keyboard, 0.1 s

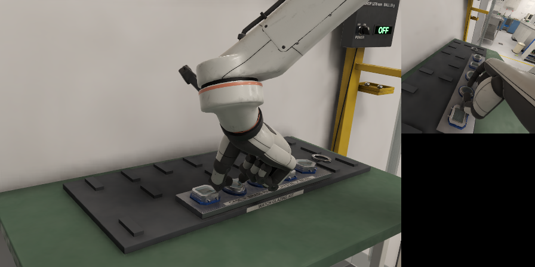R 83 334 737, -23 92 32, 81 0 59, 10, tips 25 45 154, 25 88 156, 9 64 89, -14 61 79, -31 60 72. Base. Camera 370, 2 30 95, 100 -5 0

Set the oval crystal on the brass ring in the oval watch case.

> r3 z2 thumb 0 -3 0 index 0 3 0 middle 0 0 2 little 0 0 1
